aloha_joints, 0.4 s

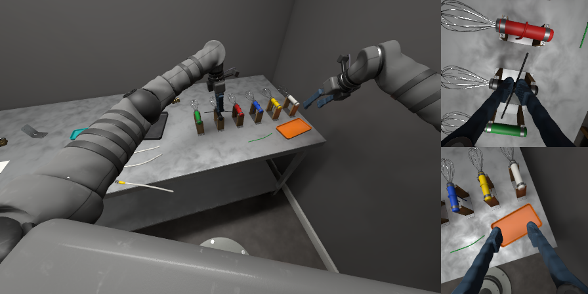R joints 84 49 -75 86 -130 87 -4, 702 -302 187, 47 13 -87, 26 -96 0, 48. L joints 80 11 -66 47 109 -115 6, 708 113 107, 4 -9 -99, -90 -43 0, 5. Camera 95 12 571, 62 10 -78, 16 -99 0
[1.396, 0.200, -1.152, 0.823, 1.903, -2.009, 0.101, 0.04, 1.466, 0.862, -1.304, 1.504, -2.277, 1.518, -0.073, 0.38]

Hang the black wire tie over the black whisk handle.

[1.444, 0.205, -1.237, 0.837, 1.954, -2.020, 0.844, 0.28, 1.466, 0.862, -1.304, 1.504, -2.277, 1.518, -0.073, 0.38]
